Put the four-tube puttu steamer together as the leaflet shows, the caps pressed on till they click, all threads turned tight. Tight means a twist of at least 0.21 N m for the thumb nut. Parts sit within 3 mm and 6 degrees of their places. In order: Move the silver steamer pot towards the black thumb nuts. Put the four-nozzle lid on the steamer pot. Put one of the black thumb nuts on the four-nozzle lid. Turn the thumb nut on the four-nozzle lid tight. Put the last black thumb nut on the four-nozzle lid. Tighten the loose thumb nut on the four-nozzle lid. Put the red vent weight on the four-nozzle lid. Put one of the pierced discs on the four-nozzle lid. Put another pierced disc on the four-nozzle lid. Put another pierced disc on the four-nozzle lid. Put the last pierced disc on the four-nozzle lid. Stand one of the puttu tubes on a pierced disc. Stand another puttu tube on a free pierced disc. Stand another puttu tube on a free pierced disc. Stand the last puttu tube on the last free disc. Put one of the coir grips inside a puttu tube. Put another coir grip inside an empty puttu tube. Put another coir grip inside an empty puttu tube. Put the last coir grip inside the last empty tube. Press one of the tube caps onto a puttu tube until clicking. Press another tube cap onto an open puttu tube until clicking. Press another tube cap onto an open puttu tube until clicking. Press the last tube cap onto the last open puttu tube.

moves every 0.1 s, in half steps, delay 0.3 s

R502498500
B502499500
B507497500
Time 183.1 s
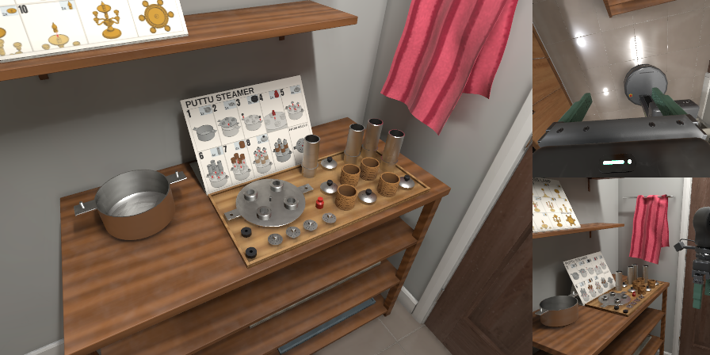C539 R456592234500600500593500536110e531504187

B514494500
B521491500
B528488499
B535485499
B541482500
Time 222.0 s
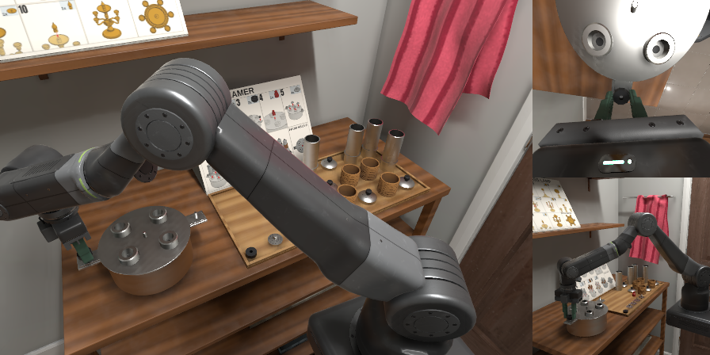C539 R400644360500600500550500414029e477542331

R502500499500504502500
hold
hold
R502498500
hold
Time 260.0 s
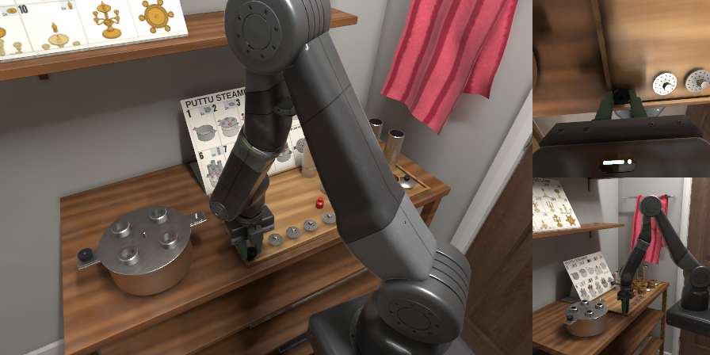C539 R490666381500600500590500545028e508520350

R460438513500468500500
R453450516500464500500
R451456517500464500500
R448458518500464500500
R446460518500462500500
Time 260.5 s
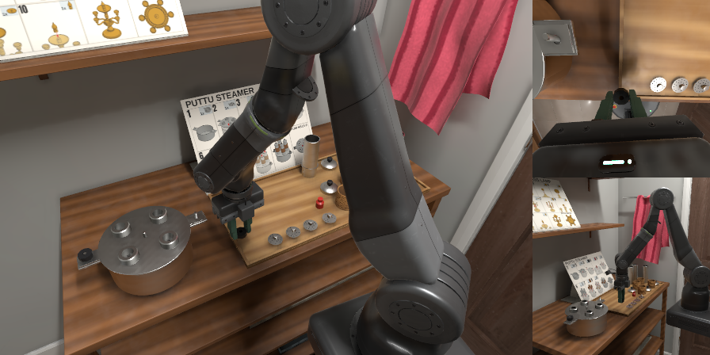C539 R480647384500600500577500564028e517513343

R446462518500462500500
R446464518500464500500
R446468518500470500500
R447474516500478500500
R462488513500488500500
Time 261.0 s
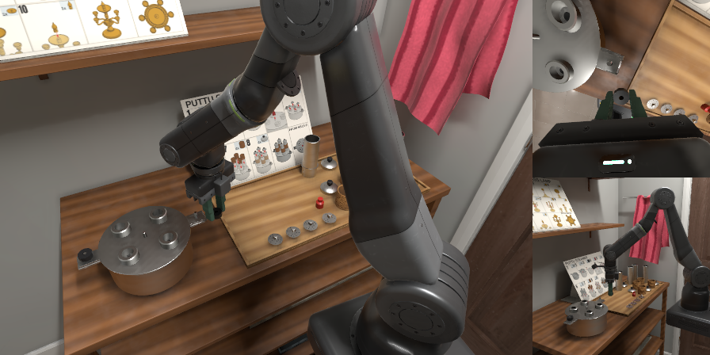C539 R465637389500600500550500587028e515514343

R478506507
R491518504501500502500
R500522500
R504514499
hold
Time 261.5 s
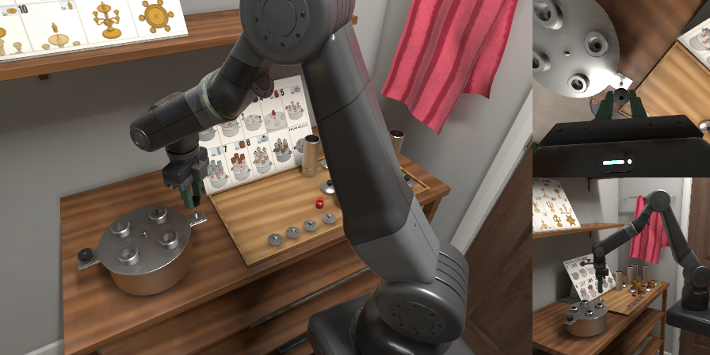C539 R455636392500600500540500592028e509518345

hold
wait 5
R502502499
R502506499
R504508499
R504510499
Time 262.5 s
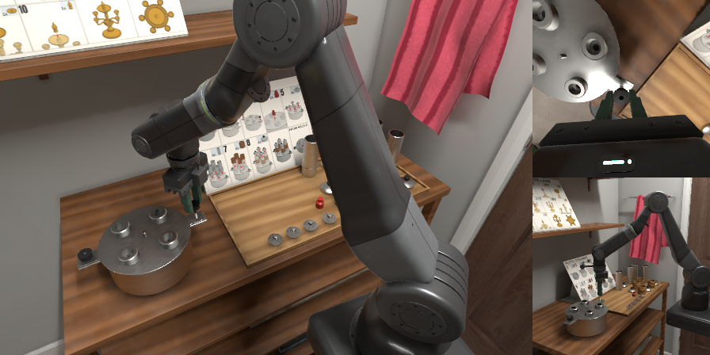C539 R455638392500600500540500592028e508518345

R502510499
R502510500
R502508500
R502508499
R502508499
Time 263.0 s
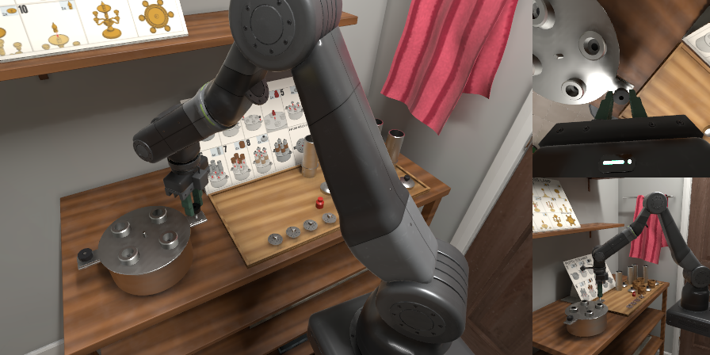C539 R456641392500600500540500592028e507520346

R504510499
R504508499
hold
R502502499
hold
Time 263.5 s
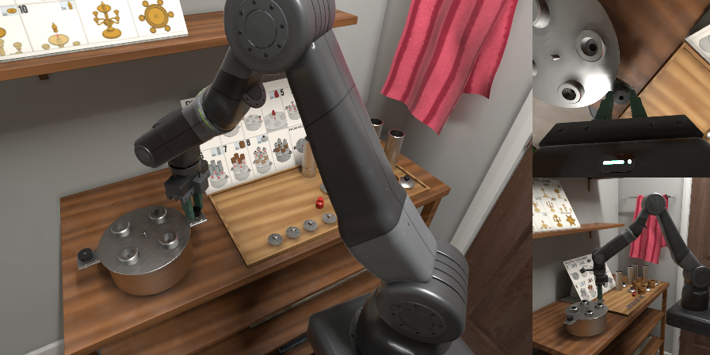C539 R456644392500600500540500592028e506521347

hold
R502502499500546500500
R502502499500592500500
R502502499500606500500
R502502499500608500500
R502502499500610502500
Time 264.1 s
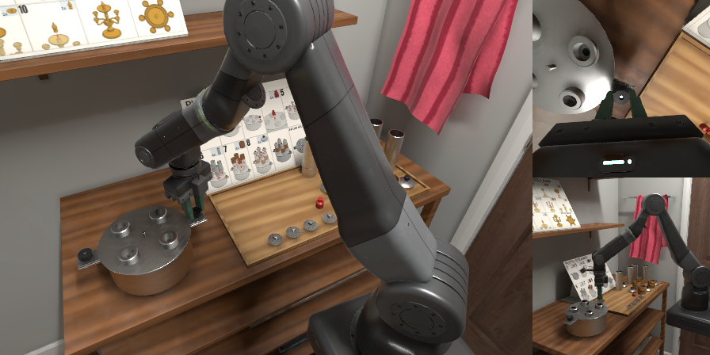C539 R456644392500600500575500566028e505521347

R502502499500610502500
R500502498500608500500
R500502498500608500500
R500502498500610502500
R500502498500610502500
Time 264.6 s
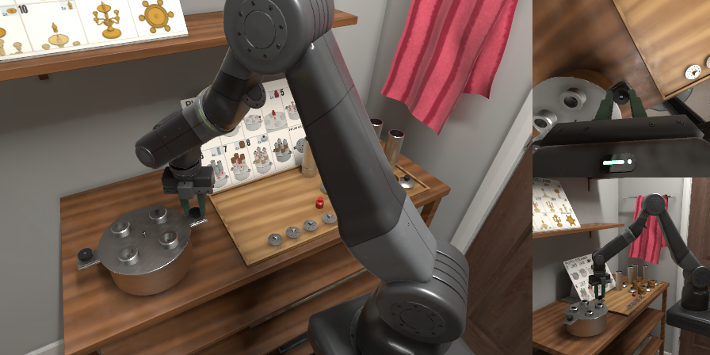C539 R456644392500600500598500479028e505521347

R500502498500608500500
R500502498500608502500
R500502498501610502500
R500502500500602500510
R498502500500564500500
